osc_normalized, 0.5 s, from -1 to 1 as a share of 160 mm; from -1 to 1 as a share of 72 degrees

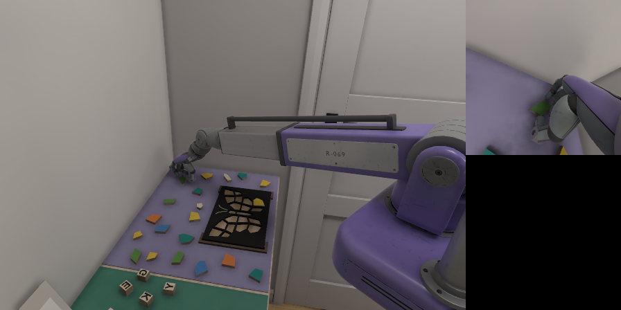R 813 121 7, 0 0 -100, 96 29 0, 20, tips 16 21 105, 17 75 105, 6 36 87, -8 31 78, -18 32 70. Base. Camera -56 634 650, 66 -58 -47, -65 -76 2

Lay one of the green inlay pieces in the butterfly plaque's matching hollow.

[0.002, 0.002, -0.022, 0.000, 0.000, 0.000, 0.80, 0.007, 0.052, -0.007, 0.005, -0.049, 0.001, 0.000, 0.000, 0.000, 0.000, 0.000, 0.000, 0.000, 0.000, 0.000, 0.000, 0.000, 0.000]
